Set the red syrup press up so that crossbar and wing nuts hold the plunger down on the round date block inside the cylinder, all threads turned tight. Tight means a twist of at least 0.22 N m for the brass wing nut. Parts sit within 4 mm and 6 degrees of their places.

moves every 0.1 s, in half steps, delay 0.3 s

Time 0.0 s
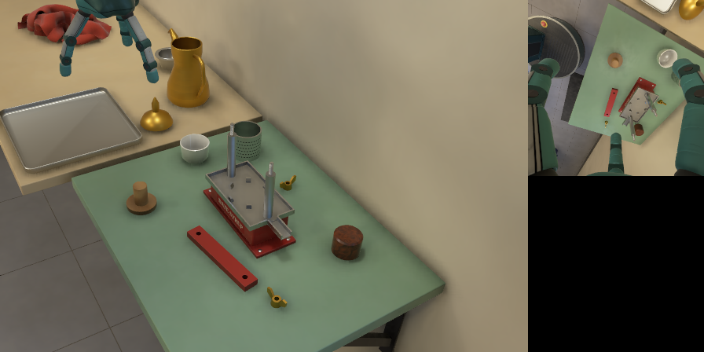C538 R439619477500600500590500544148t500416653i573542653m427542653e429541428

hold
R505506496502494499500t500506500i495497500m505497500
R516516491504486499500t500512500i490494500m510494500
R529532482506472498500t500511500i490494500m510494500
R543546474508460497500t500509500i491495500m509495500
R551552468508450497500t500506500i491495500m509495500
R553552464509446499500t500505500i491495500m509495500
R550550464508442497500t500505500i491495500m509495500
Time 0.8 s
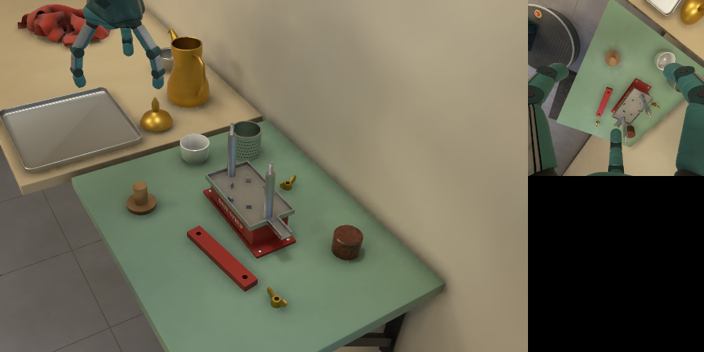C538 R443624475501600503583498556128t500427653i562536653m438536653e430542427

R549546465506442498500t500507500i491495500m509495500
R546544464503442498500t500508500i492495500m508495500
R547540463503444498500t500508500i496498500m504498500
R547536463502444499500t500508500i497498500m503498500
R547536459500444500500t500500499i495497500m505497500e510546476
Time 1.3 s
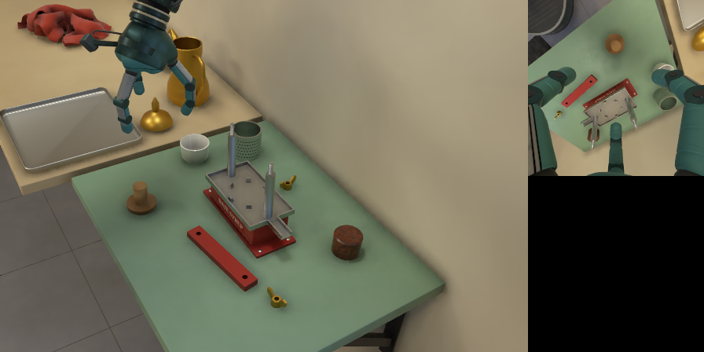C538 R456636466499599510547492588102t500437653i550529653m451529653e434553423

R547536456500442500500t500511499i479488496m521488496e506564471
R546534454497442500500t500501500i500500499m500500499e501564464
R545532453497442500500t500507500i497498500m503498500e500562463
R542530449497444500500t500498500i511506501m489506501e498564460
R543530444497444500500e496566454
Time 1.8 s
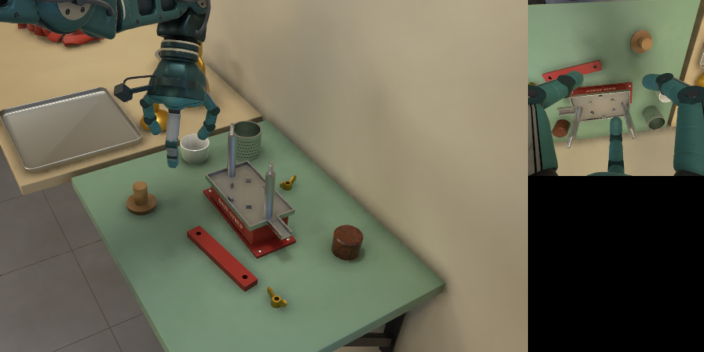C538 R469646456494599509498491600073t500448652i536521651m464521651e437565416

R541528441497442500500e494570450
R539526437497442500500
R536524434497442500500
R533520429498444497500
R529516427501444494500
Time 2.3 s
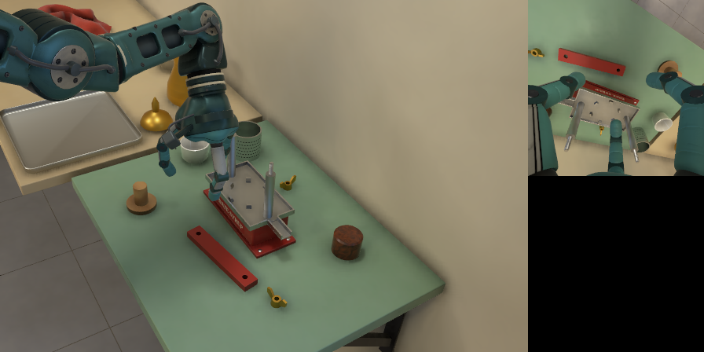C538 R480653442490600503450493586087t500448652i545526652m455526652e437581406

R523512429503444493500
R518506430503446490500
R512500442503454488500
R507498458505466489500
R504498478503480493500
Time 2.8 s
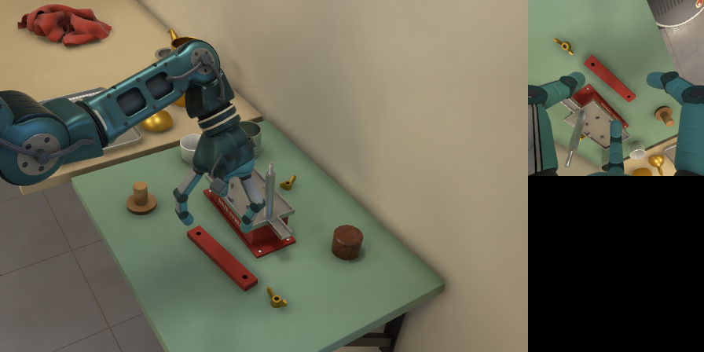C538 R487658424494600498415495552088t500448652i545526652m455526652e431599388

R503498490
hold
hold
hold
B504500500
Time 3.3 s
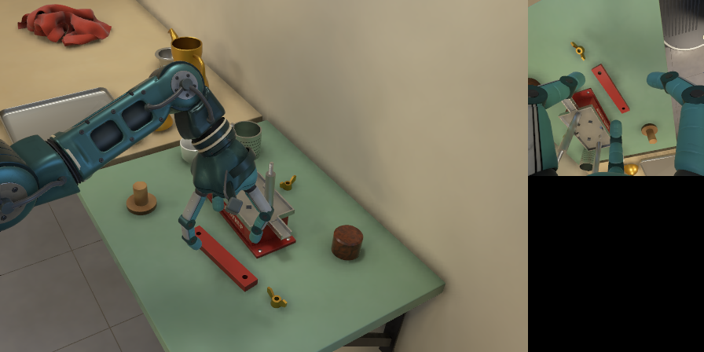C538 R489657416500600500405500532088t500448652i545526652m455526652e424607377

B513500500
B526500500
B539500500
B550500500
R508506504 B559500500
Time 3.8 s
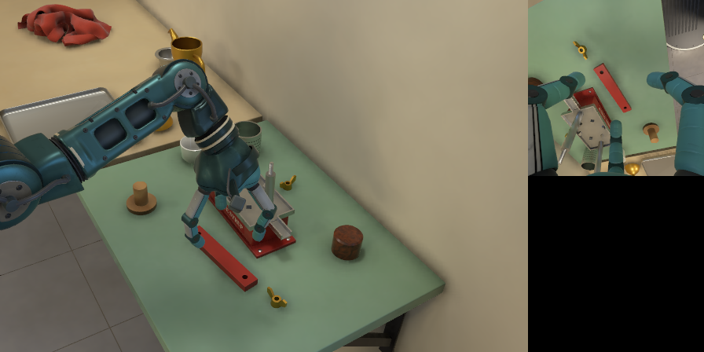C538 R491657417501600500406501533088t500448652i545526652m455526652e425607378

B565500500
B567500499
B567500499
B564500500
B560501506
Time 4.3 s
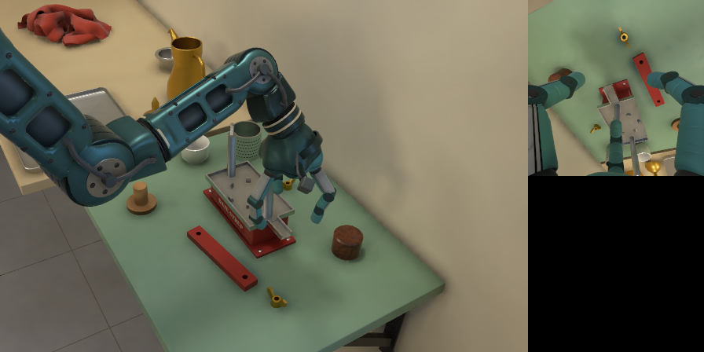C538 R517657430500600500406500533088t500448652i545526652m455526652e448607390

B550500501
B537500498
B524500497
B510500499
hold
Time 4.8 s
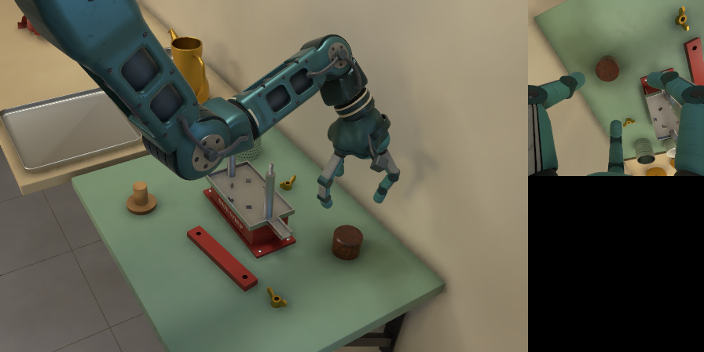C538 R544658443500600500406500533088t500448652i545526652m455526652e476607403

hold
hold
hold
hold
hold
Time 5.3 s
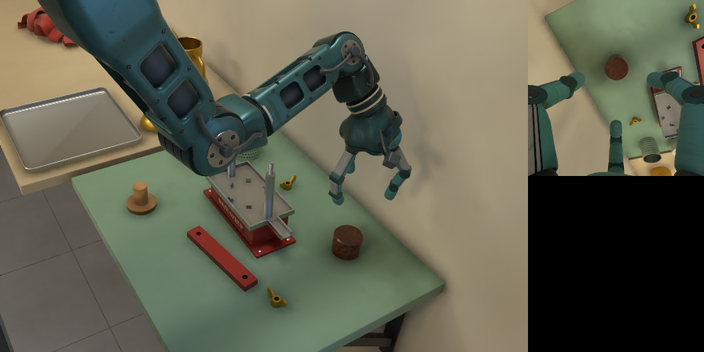C538 R547657444500600500406500533088t500448652i545526652m455526652e482607406

hold
hold
R497484500
R498470501
R498454501
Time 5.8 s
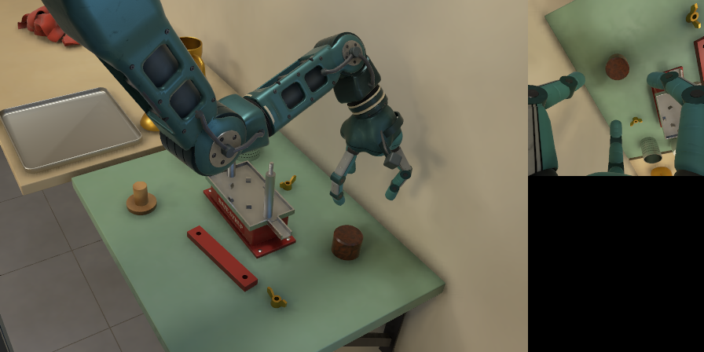C538 R548657444500600500406500533088t500448652i545526652m455526652e482607406

R497448500500498500500
R497454500
R499470498
R500486500
hold
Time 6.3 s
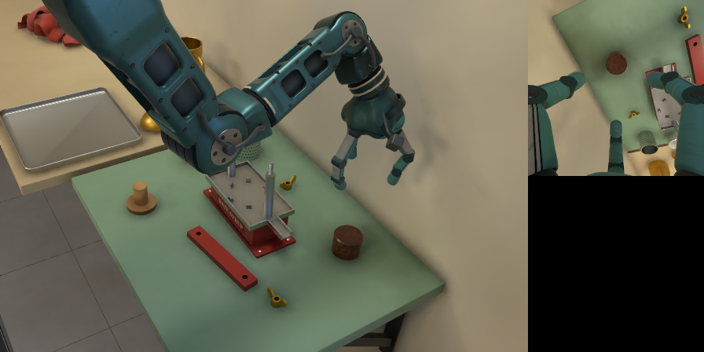C538 R547648444501600500405501532088t500448652i545526652m455526652e483607406

hold
hold
hold
R499508498e500508500
R499522498e500522500
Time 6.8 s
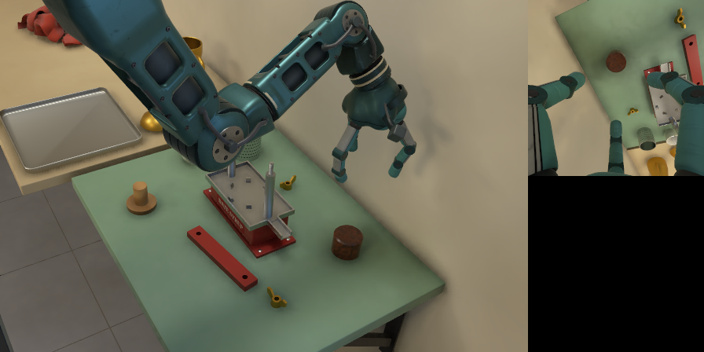C538 R547645444500600500405500532088t500448652i545526652m455526652e483606407

R500538500e500536500
R502548499e500544500
R502554499e499546498
R500550500e499544498
R500544500e500542500
R500540500e500542500
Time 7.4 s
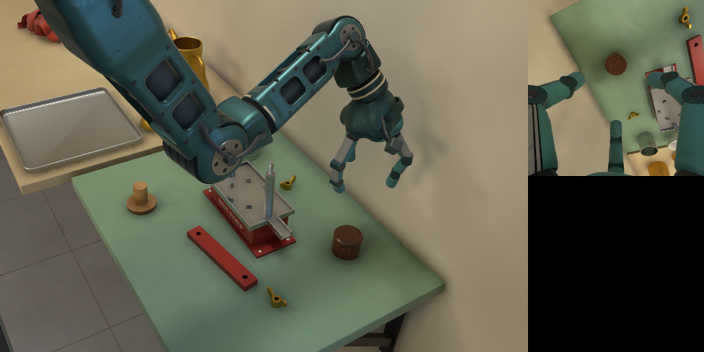C538 R547652444500600500405500532088t500448652i545526652m455526652e483612407

R500540500e500542500
R500542500e500542500
R500542500e500542500
R500542500e500542500
R500540500e500542500
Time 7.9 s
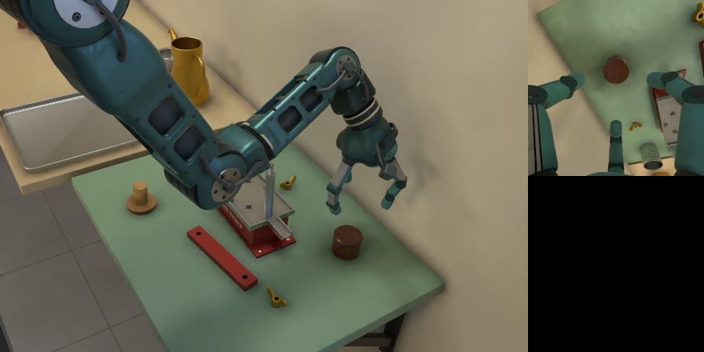C538 R547664444500600500405500532088t500448652i545526652m455526652e483623407

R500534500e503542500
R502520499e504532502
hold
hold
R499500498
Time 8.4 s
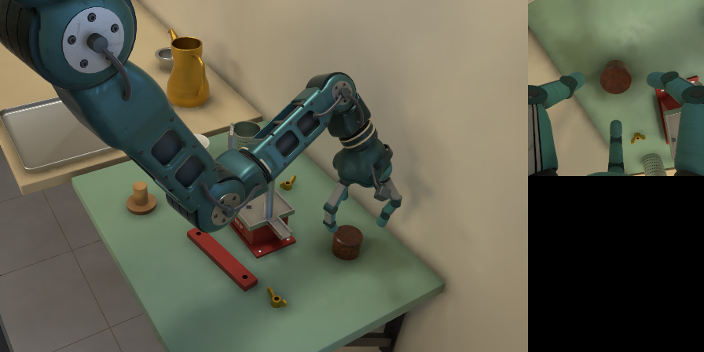C538 R547674444500600500405500532088t500448652i545526652m455526652e483634407

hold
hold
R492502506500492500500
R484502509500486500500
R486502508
